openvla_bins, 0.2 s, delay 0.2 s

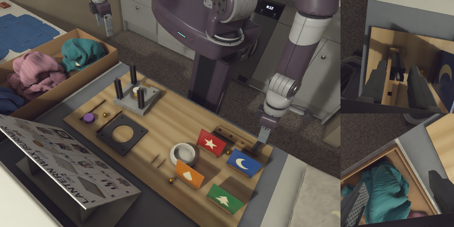R -298 -393 958, -6 63 78, 56 67 -50, 94. L 329 74 728, 8 70 71, -59 61 -53, 34. Base. Camera 720, 6 -63 -78

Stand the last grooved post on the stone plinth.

128 128 128 128 128 128 255 128 128 129 129 128 128 31 128 128 128
